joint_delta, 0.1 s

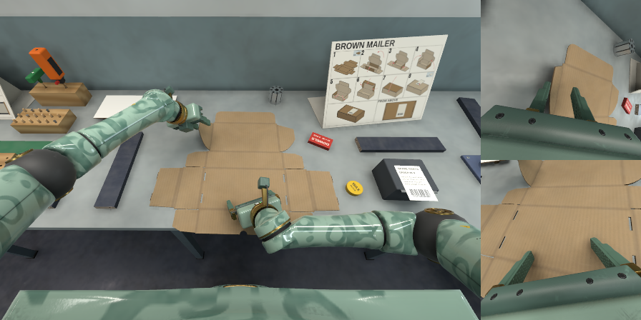R joints 42 27 -93 111 14 -83 104, 389 -24 18, 68 24 -70, 34 -94 0, 110. L joints 61 23 -66 58 81 -52 44, 655 140 67, 46 -39 -80, -3 -91 42, 41. Torso joints 375. Base. Head 0 55. Camera 123 0 601, 57 0 -82, 0 -100 0

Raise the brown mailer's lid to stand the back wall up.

R501497496480511514496500 L458502555468583565389489 T499 B500500500
